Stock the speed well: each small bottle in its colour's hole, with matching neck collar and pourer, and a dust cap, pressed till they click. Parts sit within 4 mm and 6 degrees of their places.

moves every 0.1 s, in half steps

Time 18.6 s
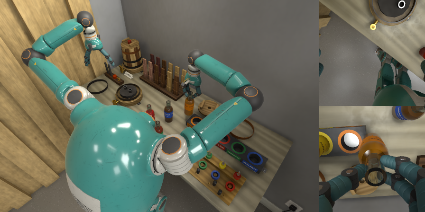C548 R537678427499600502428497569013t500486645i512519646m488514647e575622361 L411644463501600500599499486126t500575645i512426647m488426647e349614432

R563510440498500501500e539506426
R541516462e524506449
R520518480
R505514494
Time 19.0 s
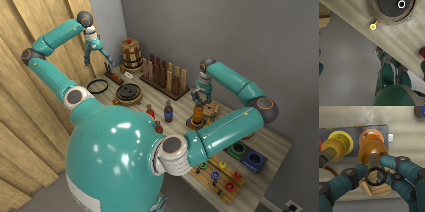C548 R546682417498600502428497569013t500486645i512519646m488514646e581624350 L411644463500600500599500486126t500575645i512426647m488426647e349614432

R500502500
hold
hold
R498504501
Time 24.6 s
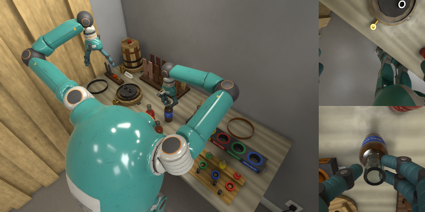C548 R505696430500600500427500569022t500480645i512520647m488518647e560630381 L411644463500600500599500486126t500575645i512426647m488426647e349614432

Rt500504500i500502500m500495500
Rt500504501m500501500
Rt500504501m500501500
Rt500504500
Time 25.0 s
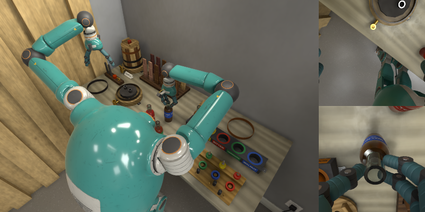C548 R505696431500600500428500569018t500484646i512522647m488516647e560630381 L411644463500600500599500486126t500575645i512426647m488426647e349614432

Rt500501500m500499500
Rt500508496i500492498m500491497
Rt500516492i500485495m500485494
Rt500522488i500480493m500481492
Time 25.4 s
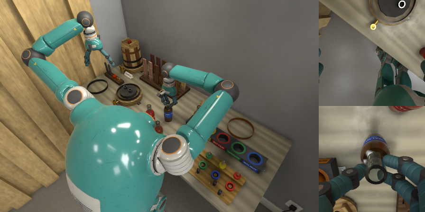C548 R505696430500600500428500569014t500487645i512522646m488514646e560630381 L411644463500600500599500486126t500575645i512426647m488426647e349614432

R500498500t500521489m500484493
R499482498i500480493m500486495
R499464498t500517492i500482494m500490496
R500438500t500514494i500484495m500492497
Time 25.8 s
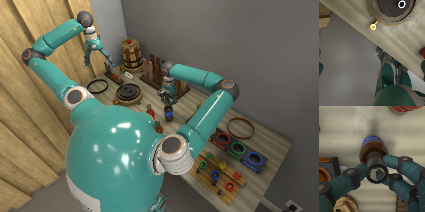C548 R505694430500600500428500569011t500488644i512522646m488511645e560629381 L411644463500600500599500486126t500575645i512426647m488426647e349615432

R498416501
R500404500t500517492i500482494m500490496e491446492
R500406500t500519490i500481493m500489495e490446490
R500418500t500520490i500480493m500488495e491456492
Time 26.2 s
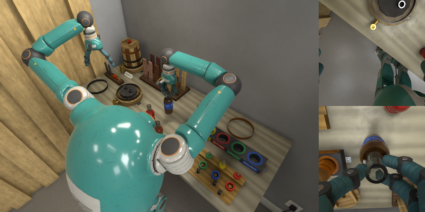C548 R505674430500600500428500569011t500488644i512521646m488511645e559619379 L411644463501600500599500486126t500575645i512426647m488426647e349614432

R499434498t500521490e491468494
R500454500t500520490i500479492e495478496
R500468500e495484496
R500488500e499494498
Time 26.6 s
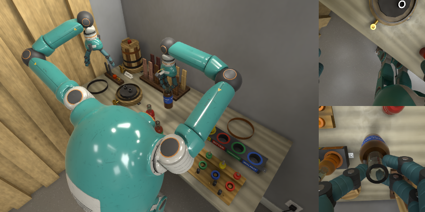C548 R505664430500600500428500569011t500488644i512522647m488511645e558614378 L411644463500600500599500486126t500575645i512426647m488426647e349615432

hold
hold
hold
B499500499
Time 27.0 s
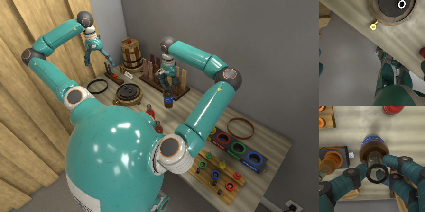C548 R505664430500600500428500569011t500488644i512522647m488511645e557613378 L411644463500600500599500486126t500575645i512426647m488426647e349614432

B491497491
B476493477
B462489463
B453487454
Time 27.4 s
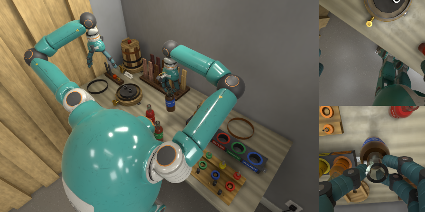C548 R507664419500600500432500573011t500488644i512522647m488511645e557613363 L416645458500600500598500480126t500575645i512426647m488426647e352615430

B452487453
B459489460
B473492473
B489497489
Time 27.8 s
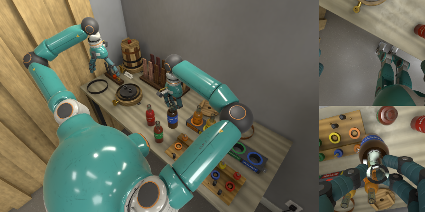C548 R509663393500600501441500581011t500488644i512522647m488511645e552613333 L423644442501600501595500469126t500575645i512426647m488426647e357614424

hold
Ri500478491
hold
hold
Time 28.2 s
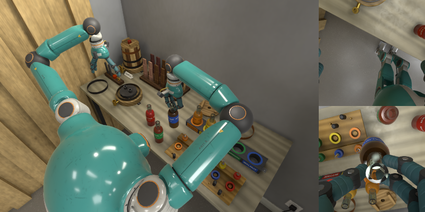C548 R510664395500600500441500581011t500488644i512522647m488511645e552613333 L424644444500600500595500469126t500575645i512426647m488426647e357615424

hold
hold
hold
R500478500
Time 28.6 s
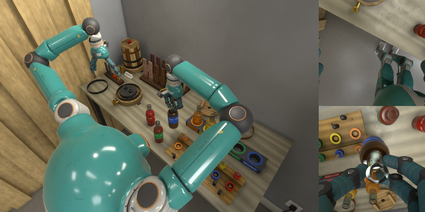C548 R510664394500600500441500581011t500488644i512522647m488511645e552613333 L424644443500600500595500469126t500575645i512426647m488426647e357614424

R500458497
R512452493 L499498498
R533460488500498500500
R565478476
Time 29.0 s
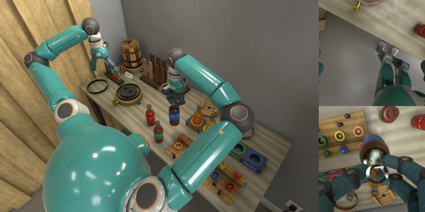C548 R513655393500600500441500581011t500488644i512522647m488511645e552610331 L423644443501600500595500469126t500575645i512426647m488426647e357614424

R592498466500496500500
R603512460501496502500e547516432
R604514459501494502500e543516430
R603516460500494500500e537520432
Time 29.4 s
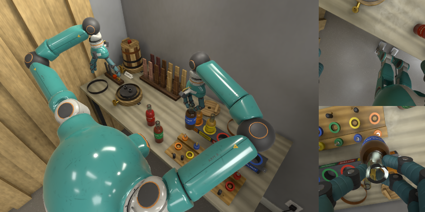C548 R533657385499600501438499579011t500488644i512522646m488511645e562613317 L424644443500600500595500469126t500575645i512426647m488426647e357615424

R601520462500494500500e530522437
R601520462500494500500e526520438
R603524460500494500500t500519491i500477490m500489496e522520443
R603526460500494500500e519520448
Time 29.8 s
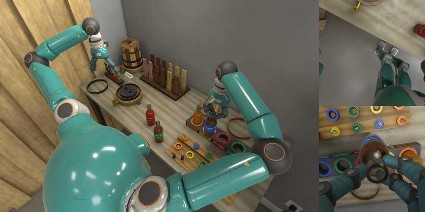C548 R555662377498600501435499576011t500488644i512522646m488511645e568618304 L424644443500600500595500469126t500575645i512426647m488426647e357614424

R601522462502494499500
R600524463502494499500
R600526463500494500500
R601528462500496500500
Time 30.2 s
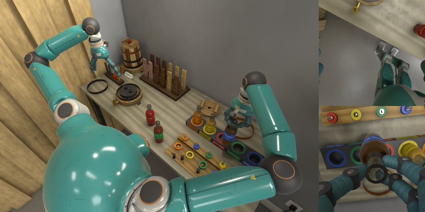C548 R577668369498600501431498573011t500488645i512521646m488511646e571622295 L424644443501600500595500469126t500575645i512426647m488426647e357614424

R601530462500496500500
R598530461500494500500e504514482
R595532464502494499500e503512490
R585534466502496499500e504516495
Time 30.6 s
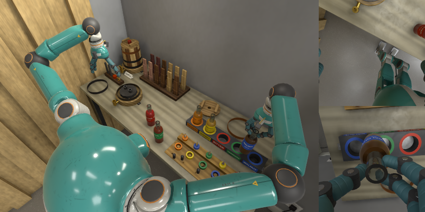C548 R599675361498600502429497570011t500488645i512521646m488511646e572626291 L424644443500600500595500469126t500575645i512426647m488426647e357614424

R570532473e502516503
R545530484499498498500e503516508
R522520493e501508502
R506514498
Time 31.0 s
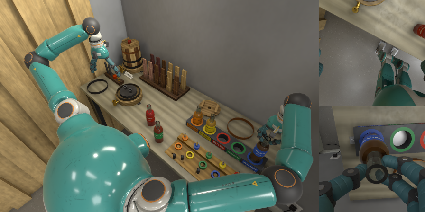C548 R610681357498600502428497569011t500488645i512521646m488511646e573630292 L424644443500600500595500469126t500575645i512426647m488426647e357614424

hold
hold
hold
hold
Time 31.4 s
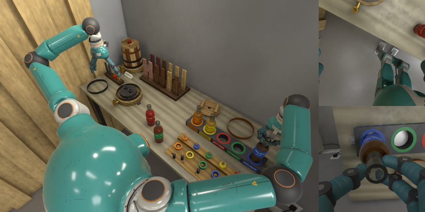C548 R610682357498600501428498569011t500488645i512521646m488511646e573630292 L424644443501600500595500469126t500575645i512426647m488426647e357614424

hold
hold
R498496501
hold
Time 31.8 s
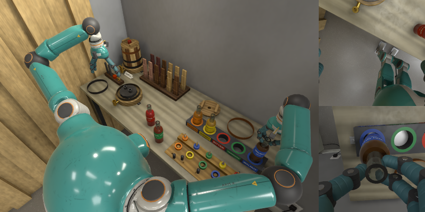C548 R610682357498600501428498569011t500488645i512521646m488511646e573630292 L424644443500600500595500469126t500575645i512426647m488426647e357614424

hold
R498498501501500502500
hold
R501502502500500500500
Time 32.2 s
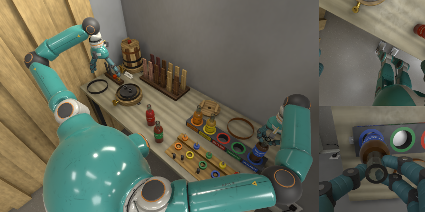C548 R610682357498600502428497569011t500488645i512521646m488511646e573630292 L424644443500600500595500469126t500575645i512426647m488426647e357614424

R502506503497500500500
R502508503
R504508502497500500500m500491496
R503508500497500500500
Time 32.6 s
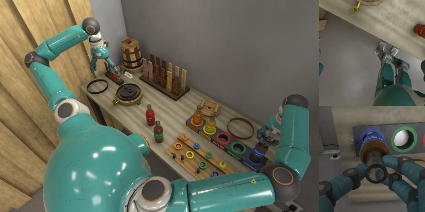C548 R610684358498600500428498569011t500488645i512521646m488511646e573631294 L424644443500600500595500469126t500575645i512426647m488426647e357614424

R500508500
R500508500
R500510500
R498514501
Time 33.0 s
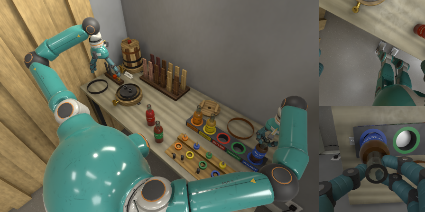C548 R610687357498600499428499569011t500488645i512521646m488511646e573632294 L424644443500600500595500469126t500575645i512426647m488426647e357614424

R498522501
R500528500
R500530500
R500524500
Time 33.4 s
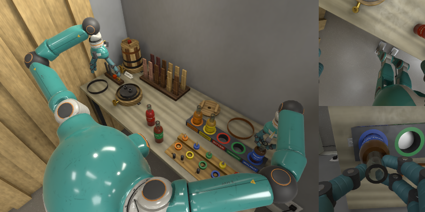C548 R610693358498600499428499569011t500488645i512521646m488511646e573635294 L424644443500600500595500469126t500575645i512426647m488426647e357614424

R500518500
R500510500
hold
R499500498
hold
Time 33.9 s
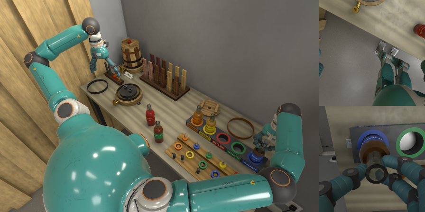C548 R610695358498600500428499569011t500488645i512521646m488511646e573636294 L424644443501600500595500469126t500575645i512426647m488426647e357614424

hold
R500504500t500510496i500488496m500495499
Rt500499500i500499500m500499500
Rt500498500i500501500m500501500
Rt500497500i500502500m500503500
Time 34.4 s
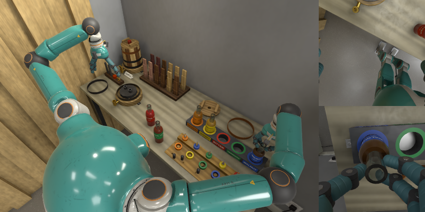C548 R610695358498600500428499569015t500485645i512523646m488512646e573636294 L424644443500600500595500469126t500575645i512426647m488426647e357614424

Rt500497500i500504500m500504500
R502498499t500490500i500508500m500512500
R500478500t500487500i500512500m500517500
R496456501i500507500m500516500
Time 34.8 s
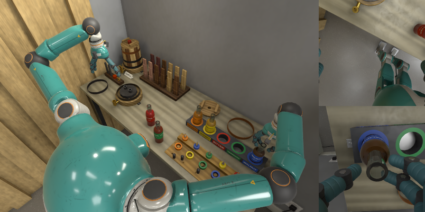C548 R610693358498600500428499569035t500475645i512532647m488524646e573636294 L424644443500600500595500469126t500575645i512426647m488426647e357614424

R474442512t500494500i500501500m500508500
R449440526i500496500m500501500e496466505
R424452539i500495500e495470506
R409472546i500496500e496482511
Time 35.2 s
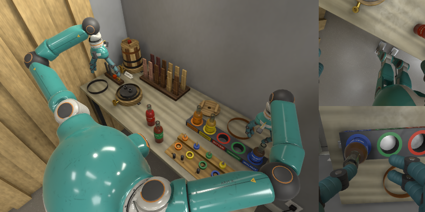C548 R598682364498600500428499569040t500472645i512529647m488528646e572629294 L424644443501600500595500469126t500575645i512426647m488426647e357614424

R403484550e496490518
R401488552e495492526
R400492550500500500500e494494532
R400494550e493494538
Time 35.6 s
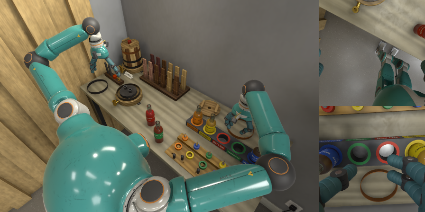C548 R577680374499600500428500569039t500472645i512528647m488528646e571627299 L424644443500600500595500469126t500575645i512426647m488426647e357614424

R402498549e491496544
R401498552e487496550
R401496552
R400502550
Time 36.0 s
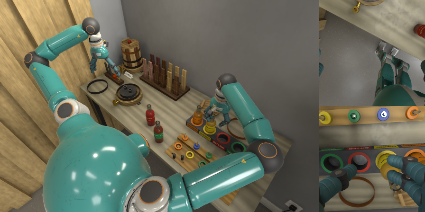C548 R558679384499600499428500569039t500472645i512528647m488528646e568627310 L424644443500600500595500469126t500575645i512426647m488426647e357614424

R400500550500500500500
R400502550
R403502550e466494568
R403504550e460492567
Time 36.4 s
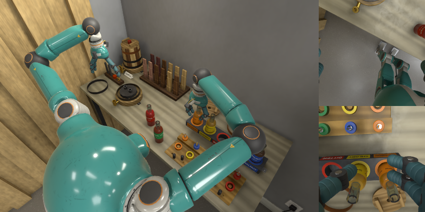C548 R534680396499600499428500569039t500472645i512528647m488528646e562626324 L424644443500600500595500469126t500575645i512426647m488426647e357614424

R400504550
R400504550
R402506549
R403508550502500499500
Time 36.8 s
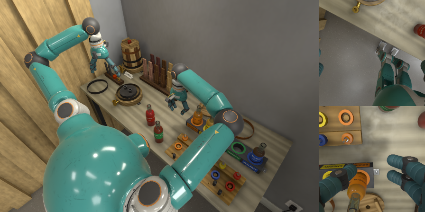C548 R513681406499600499428500569039t500472645i512528647m488528646e551626339 L424644443500600500595500469126t500575645i512426647m488426647e357614424

R401508552
R400510550e426498561
R402512549e420498557
R405514546e417504552
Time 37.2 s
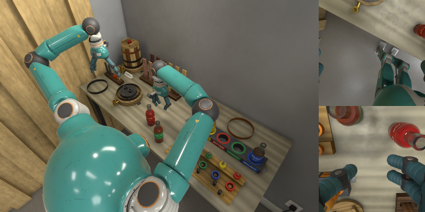C548 R491683417500600500428500569039t500472645i512528647m488528646e535626353 L424644443500600500595500469126t500575645i512426647m488426647e357614424

R414516542e421510544
R428516537e429510536
R452516526
R471516514
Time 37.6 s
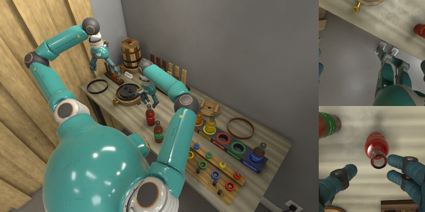C548 R478686423500600499428500569039t500472645i512528647m488528646e520628361 L424644443500600500595500469126t500575645i512426647m488426647e357614424

R488508507
hold
hold
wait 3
R502502499
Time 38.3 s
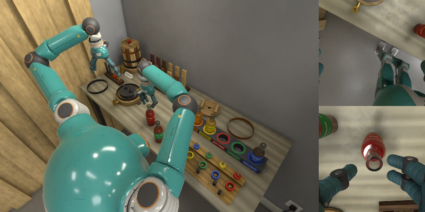C548 R477687424500600500428500569039t500472645i512528647m488528646e518629362 L424644443501600500595500469126t500575645i512426647m488426647e357614424

hold
hold
hold
R501512502t500504500i500495500m500496500
R501526502
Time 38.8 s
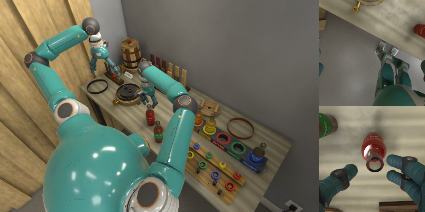C548 R477689424500600500428500569036t500473645i512526647m488526646e518630362 L424644443501600500595500469126t500575645i512426647m488426647e357614424

R500536500t500504500i500495500
R500534500t500504500i500495500m500496500
R501526502t500504500i500495500m500496500
R500516500t500504500i500495500
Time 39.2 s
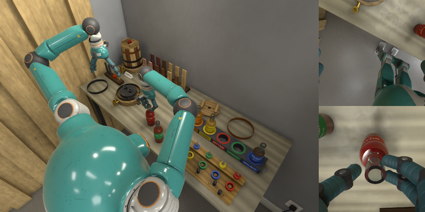C548 R477695424500600500428500569027t500478645i512521647m488522646e519634362 L424644443500600500595500469126t500575645i512426647m488426647e357614424

Rt500504500i500501500m500496500
R500502500t500504501i500502500m500496501
Rt500504501i500502500
Rt500504500m500496500
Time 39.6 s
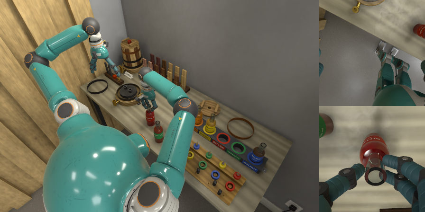C548 R477696424500600500428500569020t500483646i512522647m488519647e519634362 L424644443501600500595500469126t500575645i512426647m488426647e357614424

Rt500506500m500494500
Rt500506500m500499500
Rt500501499i500498499m500499499
Rt500508496i500491498m500492497
